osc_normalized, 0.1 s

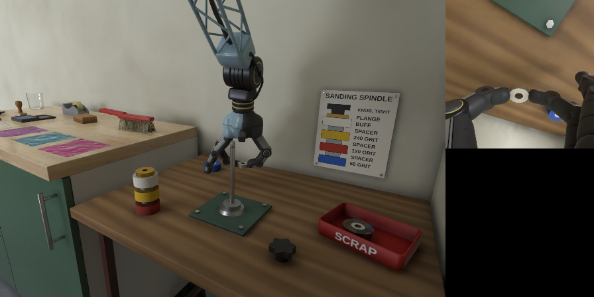R 922 100 59, 15 12 -98, -61 80 0, 27, tips 0 -28 158, 30 100 173, 0 23 160, -30 100 174. Base. Camera 343 -402 335, 67 68 -28, 71 -70 0

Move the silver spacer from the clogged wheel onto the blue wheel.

[0.020, 0.149, 0.003, 0.007, -0.005, 0.032, 0.84, 0.000, 0.000, 0.000, 0.000, 0.000, 0.000, 0.000, 0.000, 0.000, 0.000, 0.000, 0.000, 0.000, 0.000, 0.000]
